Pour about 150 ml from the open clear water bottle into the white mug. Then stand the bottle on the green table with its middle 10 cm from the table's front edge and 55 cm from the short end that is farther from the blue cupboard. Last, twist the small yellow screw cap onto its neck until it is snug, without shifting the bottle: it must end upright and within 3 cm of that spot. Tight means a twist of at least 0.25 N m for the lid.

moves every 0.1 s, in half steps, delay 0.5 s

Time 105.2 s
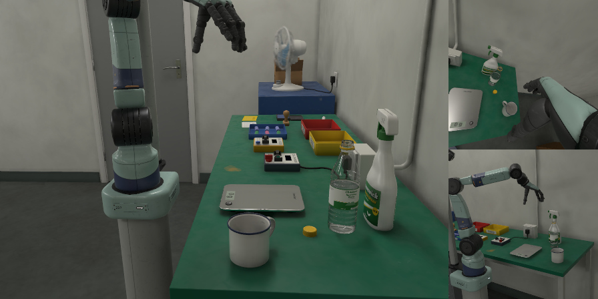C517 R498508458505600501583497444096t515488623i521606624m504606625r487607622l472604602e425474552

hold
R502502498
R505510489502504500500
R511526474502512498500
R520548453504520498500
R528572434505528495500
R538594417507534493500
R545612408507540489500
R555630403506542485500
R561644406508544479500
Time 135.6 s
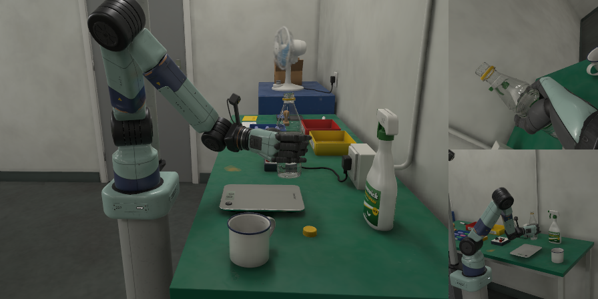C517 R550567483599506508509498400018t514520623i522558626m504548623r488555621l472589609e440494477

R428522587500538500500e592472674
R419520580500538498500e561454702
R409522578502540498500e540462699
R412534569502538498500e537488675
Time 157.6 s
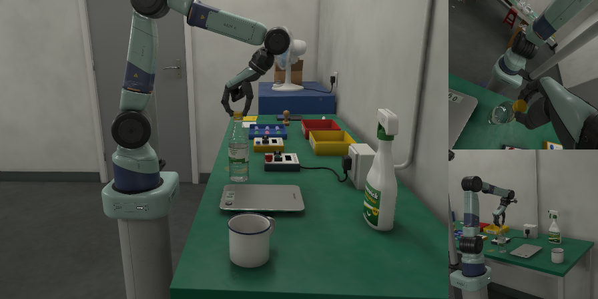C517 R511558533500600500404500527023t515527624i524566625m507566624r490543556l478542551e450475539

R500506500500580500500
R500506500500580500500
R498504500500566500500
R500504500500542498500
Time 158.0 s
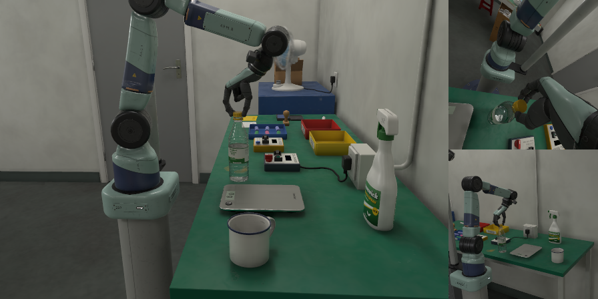C517 R511558533500600500416500554023t515527624i524565625m507566624r490543556l478542551e449475538

hold
hold
hold
R500504500500502500500
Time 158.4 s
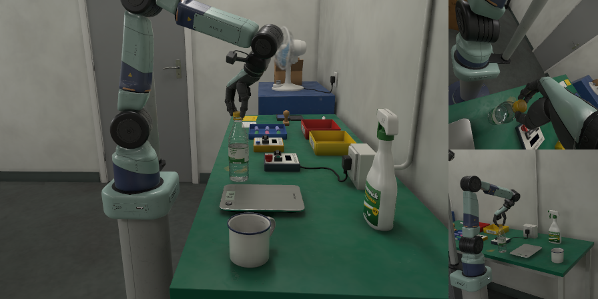C517 R511558533500600500447500585023t515527624i524565625m507566624r490543556l478542551e444474536

hold
hold
R500506500t503523492
hold
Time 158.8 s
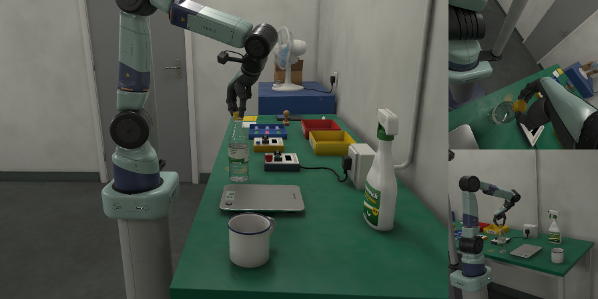C517 R511558533500600500458500591023t515527624i524565625m507566624r490543556l478542551e441474536

R500508500500506500500
R500508500500534500500
R500508498500566500500
R500508498500592500500
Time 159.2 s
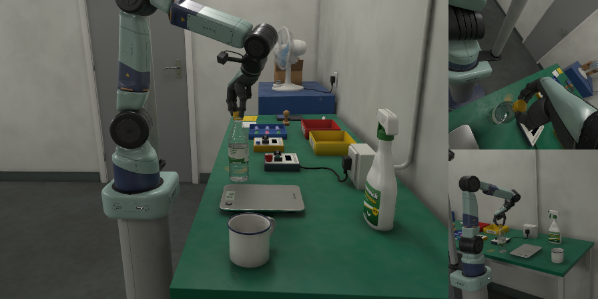C517 R511558533500600500459500591023t515527624i524565625m507566624r490543556l478542551e441474536

R500508498500604500500
R500508500500608500500
R498508500500608500500
R498508500500608500500
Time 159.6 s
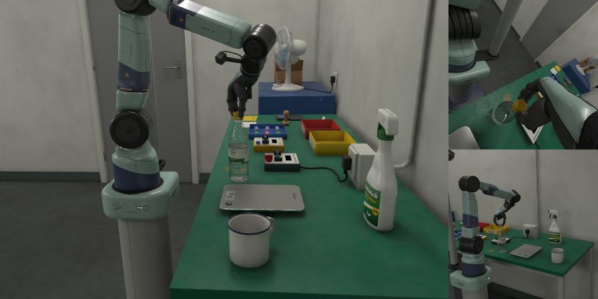C517 R511558533500600500467500594023t515527624i524565625m507566624r490543556l478542551e440474536

R498508498500608500500
R500508498500608500500
R500508498500610500500
R498508500498610500500
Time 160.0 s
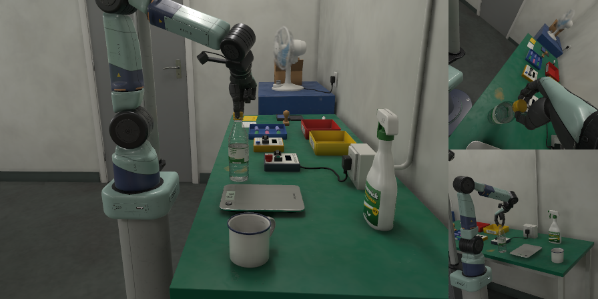C517 R511558533500600500522500598023t515528624i524565625m507566624r490543556l478542551e427473535

R498508500498610500500
R498508500498608498500
R498510500500602498500
R498510500500574498500
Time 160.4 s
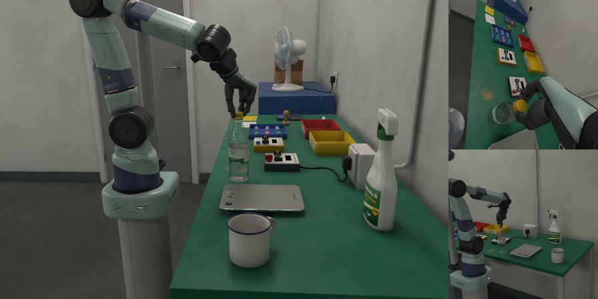C517 R511558533499600500573500568023t515528624i524565625m507566624r490543556l478542551e409475536

R498510500500542500500
hold
hold
hold
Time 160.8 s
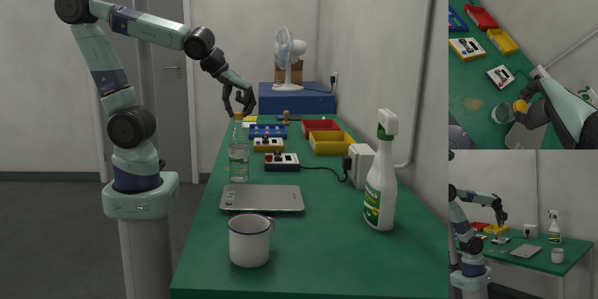C517 R511559532500600500600500507023t515528624i524565625m507566624r490543556l478542551e394480546

hold
Rt501512497i499494498m500494498
Rt499500500i500499500m500499500
Rt500498500i500502500m500502500
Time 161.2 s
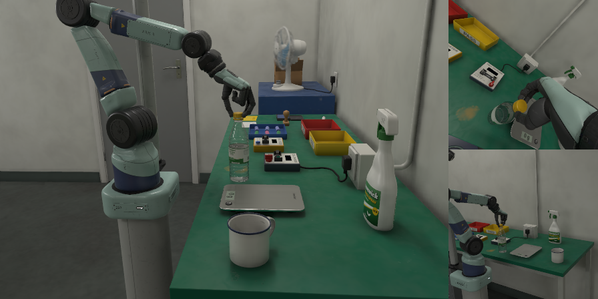C517 R511559532501600500599499489023t515528624i524565625m507566624r490543556l478542551e392481552

Rt500496500i500504500m500504500
Rt500492500i500510500m500510500r500499502l500499501
Rt500492500i500510500m500510500r501497503l500500503
Ri500506500m500506500r500499505l500499503
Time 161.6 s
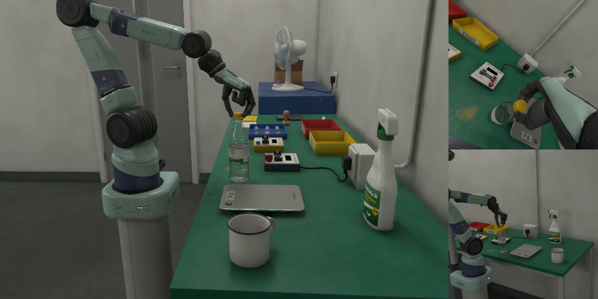C517 R511559532501600500599499489024t515527624i524566625m507566624r490543556l478542551e392481552

Rm500501501r500499503l501498506
Rr500501505
Rr500499505l500500503
R500498500500480500500r500499504l500500502
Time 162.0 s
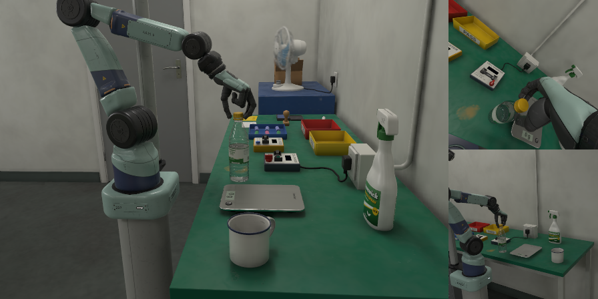C517 R510560532500600500599500489041t515519624i524575625m507575624r490542557l478541552e393481552

R500498500500442500500r500500502
R500500500500406500500r500500501
R502502500500384500500l501500501
R502502500500376498500
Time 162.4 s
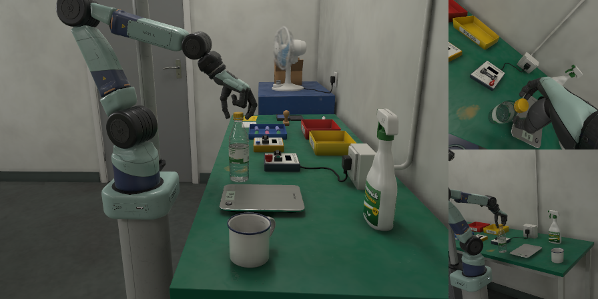C517 R510560532500600500599500489045t515517624i524577625m507576625r490541564l478539558e393481552

R502500500500374498500
R502498500500372498500
R502498500500372498500
R502500498502372500500
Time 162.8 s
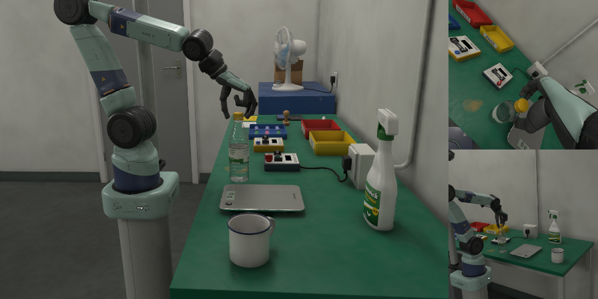C517 R510560533499600500598501521045t515516624i524577625m507576625r490540566l478539559e394480545

R500500498502374500500
R500502498502374500500
R500500500500374500500
R500500500500374502500
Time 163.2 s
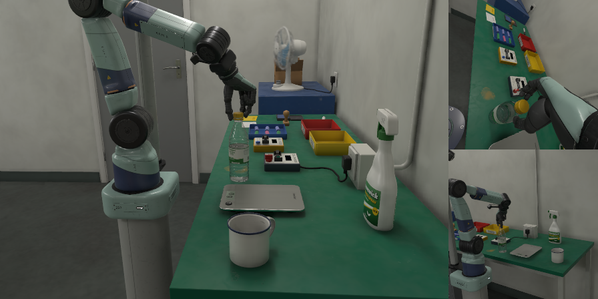C517 R510560533499600499561501579045t515516624i524577625m507576625r490540566l479539560e409475536

R500500500500374502500
R500502500500374502500
R502502500500374502500
R502500500500374502500
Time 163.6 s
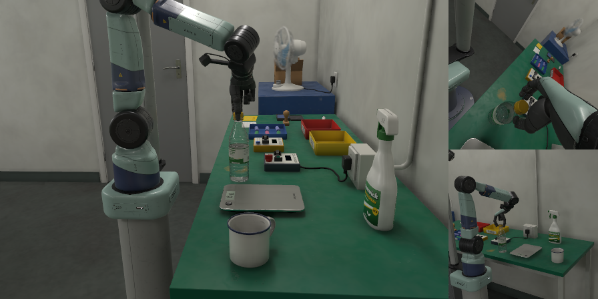C517 R510560533501600500494500600045t515516624i524577625m507576625r490540566l479539560e430473535

R502498500500402500500
R500498500500440500500
R500500500
hold
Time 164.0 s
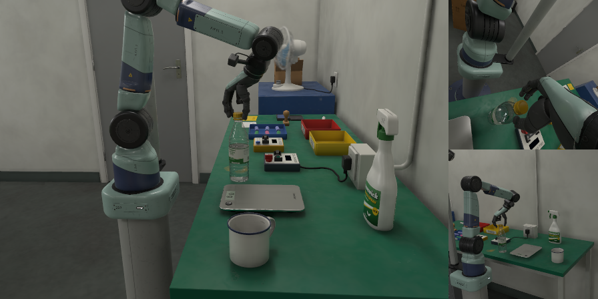C517 R510560533501600500430500572045t515516624i524577625m507576625r490540566l479539560e445474536

hold
hold
R502494498t500508500i500492500m500491500
R504488498498502500500t500512500i500489500m500488500
